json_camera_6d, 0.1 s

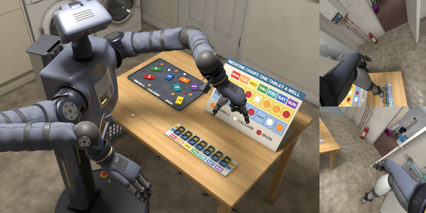R -88 232 1007, 0 74 67, 95 22 -24, 96, tips 15 -12 123, 21 106 124, 4 106 125, -13 107 122, -28 104 102. L 243 35 1180, 0 74 67, -95 -22 24, 72, tips 15 12 123, 15 -105 124, 6 -44 75, -10 -40 66, -21 -38 60. Base. Camera 1236, 0 -74 -67
{"right": {"position": [-0.088, 0.232, 1.007], "rotation": [0.326, -0.633, 0.702, 0.945, 0.217, -0.243], "gripper": 0.096, "thumb": [0.015, -0.012, 0.123], "index": [0.021, 0.106, 0.124], "middle": [0.004, 0.106, 0.125], "ring": [-0.013, 0.107, 0.122], "little": [-0.028, 0.104, 0.102]}, "left": {"position": [0.243, 0.035, 1.180], "rotation": [-0.327, 0.634, -0.701, -0.945, -0.218, 0.243], "gripper": 0.072, "thumb": [0.015, 0.012, 0.123], "index": [0.015, -0.105, 0.124], "middle": [0.006, -0.044, 0.075], "ring": [-0.010, -0.040, 0.066], "little": [-0.021, -0.038, 0.060]}, "base": [0.000, 0.000, 0.000]}

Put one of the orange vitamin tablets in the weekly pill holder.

{"right": {"position": [-0.088, 0.233, 1.007], "rotation": [0.326, -0.633, 0.702, 0.945, 0.217, -0.243], "gripper": 0.096, "thumb": [0.015, -0.012, 0.123], "index": [0.021, 0.106, 0.124], "middle": [0.004, 0.106, 0.125], "ring": [-0.013, 0.107, 0.122], "little": [-0.028, 0.104, 0.102]}, "left": {"position": [0.242, 0.031, 1.188], "rotation": [-0.343, 0.631, -0.696, -0.939, -0.229, 0.255], "gripper": 0.061, "thumb": [0.015, 0.004, 0.124], "index": [0.015, -0.091, 0.124], "middle": [0.006, -0.044, 0.075], "ring": [-0.010, -0.040, 0.066], "little": [-0.021, -0.039, 0.060]}, "base": [0.000, 0.000, 0.000]}
